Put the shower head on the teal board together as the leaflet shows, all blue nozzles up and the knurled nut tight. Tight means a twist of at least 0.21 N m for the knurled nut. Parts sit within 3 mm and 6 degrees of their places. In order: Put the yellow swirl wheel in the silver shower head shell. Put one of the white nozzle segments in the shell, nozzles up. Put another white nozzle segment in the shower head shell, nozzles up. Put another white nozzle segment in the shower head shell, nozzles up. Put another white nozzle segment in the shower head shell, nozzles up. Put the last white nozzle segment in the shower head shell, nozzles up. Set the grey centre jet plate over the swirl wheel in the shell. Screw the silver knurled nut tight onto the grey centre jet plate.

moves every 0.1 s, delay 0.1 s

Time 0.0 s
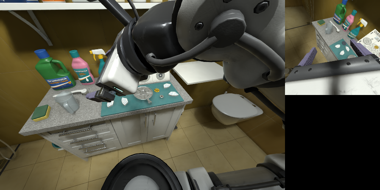C544 R473531303429554546524458587110e584552255

hold
R501500501499501500500
R502500503
R507500511495504499500
R513500521490509499460
R519500532485515499460
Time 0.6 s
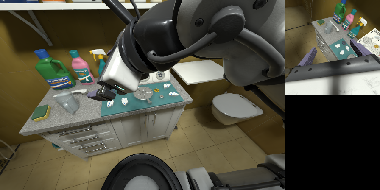C544 R475531306432557546527461588110e584550254

R525501540482519499460
R529504545481522499462
R531509547481524498500e489475501
R530518548482526498500e493488518
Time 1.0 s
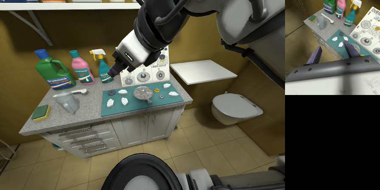C544 R485532321444569546549483585070e580540252

R530527548483527498500e496498529
R530536549485528498500e498502526
R530541548487528498500e498504525
R530544548489529498500e499510529
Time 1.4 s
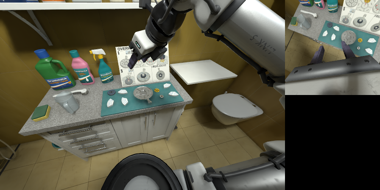C544 R497543341463581546577500564057e579540263

R530545548490529498500e497508527
R530546548492530498500e496509528
R530546548493531498500e494506527
R530545548495531498500e494512532
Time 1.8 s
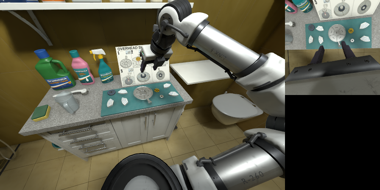C544 R509561360483588545596504528057e578544274

R530546549497531497500e492511532
R528546547499530497500e490508530
R527545545500529497500e488503528
R523545538501525498500
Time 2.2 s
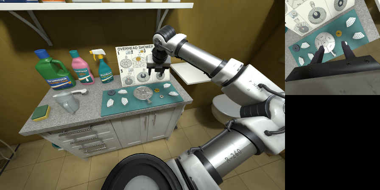C544 R521579378504590543599502486057e574547286

R517545529502519498500
R510545518502512499500
R504542509
R500537503
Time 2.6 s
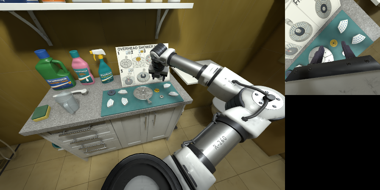C544 R528598389516590541593500463057e573552292

R499529500500500500500
R499518499
R499510500
hold
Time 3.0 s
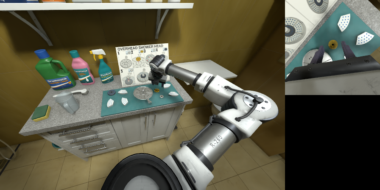C544 R528608389516590541593500463057e574556293

hold
hold
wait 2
R500503501
R501506502
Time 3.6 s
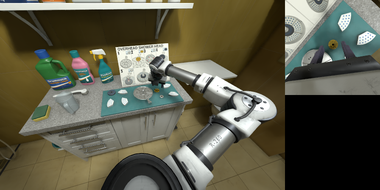C544 R528608389516590541593500463057e574556293

R501515504501500500500
R501521506
R500523506
R500519504501500500476
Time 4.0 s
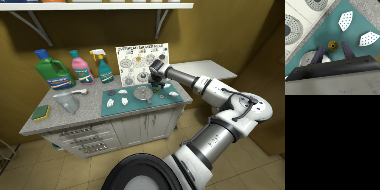C544 R528615391517589542593500463057e574560294

R501513502
R501507500
hold
hold
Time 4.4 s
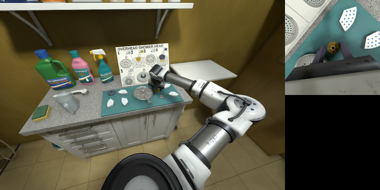C544 R528619392517589543593500463038e574562295

hold
hold
R500500500500500500494
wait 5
R499494500
R497486499499499500500
R489472495499495500500
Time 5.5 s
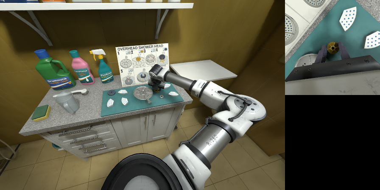C544 R528617392516589543593500463038e574561295

R478464490499489500500
R463467482499482500500
R451478476499476500500
R448490475499474500500
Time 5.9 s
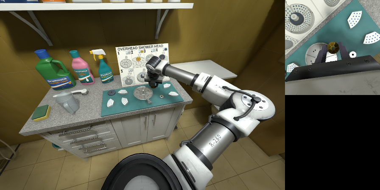C544 R515605385507589544599500485038e573555294

R453497478500476500500
R468501485500484501500
R482501491500491501500
R493500497
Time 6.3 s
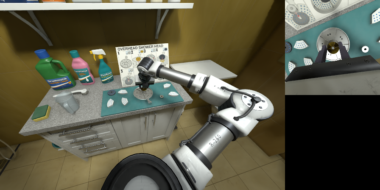C544 R501604379496589545600500509038e573556294

hold
hold
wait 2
R500501502
R501502504
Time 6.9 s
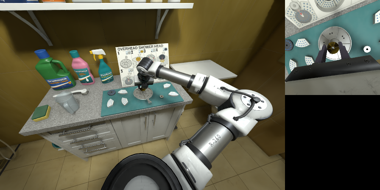C544 R500604379496589544600500510038e572556295

R501503508
R501504509
R500503507
R500503504
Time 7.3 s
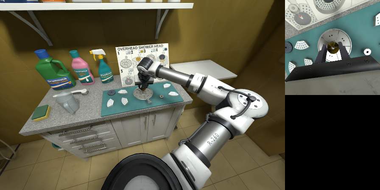C544 R500606382496590544600500510038e572557296

R501504501
R501508500
R500511500
R500513500501499501500
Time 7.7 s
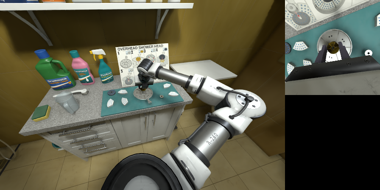C544 R501608382496590544600500509038e572558297

R500513500
R500513500500500500500
R500512500
R499511499
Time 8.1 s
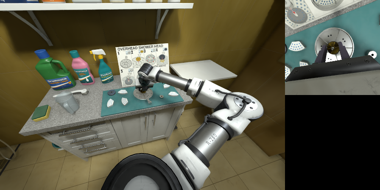C544 R501613382495589545600500510038e572561297

R500507499
R500504500
hold
hold
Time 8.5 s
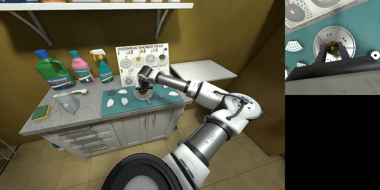C544 R501616382495589545600500510038e573562297

R500500500
hold
hold
R500500500500500500512
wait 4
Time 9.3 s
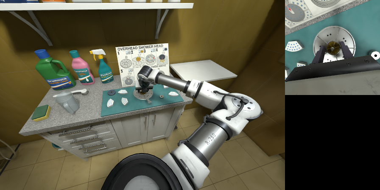C544 R501616382495589545600500510050e573562297

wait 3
R500495500
R498488499500500500506
R492475497
R483467493500501500500
R469467487499502500500
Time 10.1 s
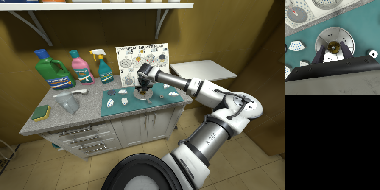C544 R499609381495589545600500510055e571557298

R456476482499503500500
R447487479499503500500
R445496477499503500500
R444502476499503500500
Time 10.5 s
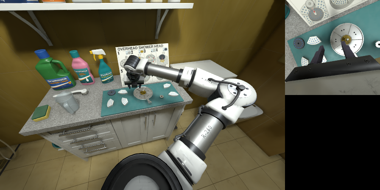C544 R481600374497590544600501506056e561549307

R444505477499503500500e462495532
R445512477499503500500e460512537
R447518478499503500500e459516536
R455523481499503500500
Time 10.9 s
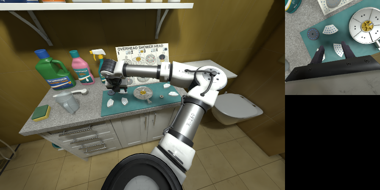C544 R459603365499590543600501501056e545551320

R465522486500502500500
R479517491
R490509496
R497503499
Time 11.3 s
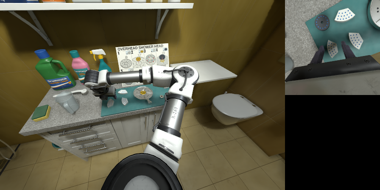C544 R446611360500590543600500499056e536553326

R499501500
hold
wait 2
R500501500500501500500
R500503500
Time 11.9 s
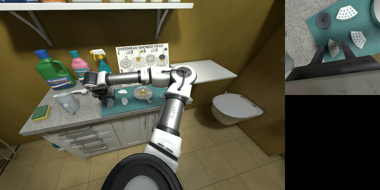C544 R446612360500590543600501499056e536553326

R500508499
R499512498
R499514498499500501500
R499514499499500501478
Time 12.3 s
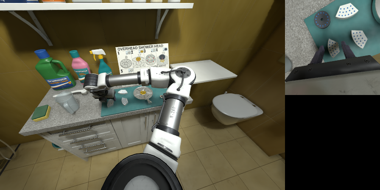C544 R445615360500590543600501498056e535555327

R500511499
R500506499
hold
R500500500500501500500
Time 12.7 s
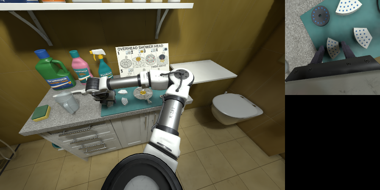C544 R445619359500591542600501498048e536556328

hold
hold
hold
R500494500
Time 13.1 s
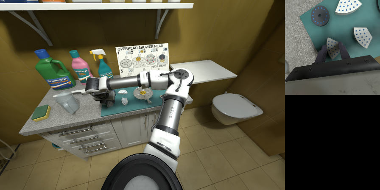C544 R445619360500591542600501497039e535556328

R502486502500501500500
R510473507499507501500
R520466513497514501500
R534471521495524502500
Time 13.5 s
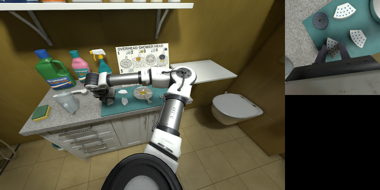C544 R449610362502591540599503488039e537552325

R544483527494531502500
R551494531495536501500
R553498532496538500500
R553500532497538498500
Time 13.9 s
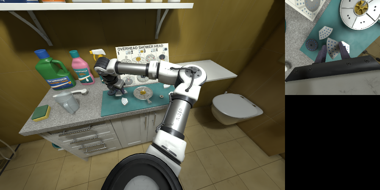C544 R468605373517594529583502445039e542550322

R554500533499538497500
R553500532501538496500
R552501531502537495500
R545506527503532495500
